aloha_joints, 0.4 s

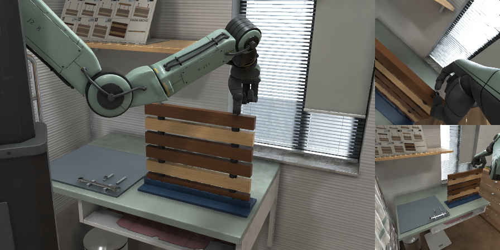R joints 93 35 82 30 -93 -48, 159 -643 1043, 0 0 -100, 80 -61 0, 6, tips 20 37 129, 29 70 131, 8 54 86, -13 49 76. Torso joints 751. Base. Camera -745 -151 1342, 89 -33 -31, -34 -94 1
[1.623, 0.604, 1.434, 0.523, -1.625, -0.833, 0.05, 0.020, 0.037, 0.129, 0.029, 0.070, 0.131, 0.008, 0.054, 0.086, -0.013, 0.049, 0.076, 0.751, 0.000, 0.000, 0.000]

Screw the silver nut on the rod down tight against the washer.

[1.623, 0.604, 1.433, 0.523, -1.624, -0.834, 0.00, 0.016, 0.044, 0.128, 0.032, 0.061, 0.129, 0.008, 0.054, 0.086, -0.013, 0.049, 0.076, 0.751, 0.000, 0.000, -0.001]
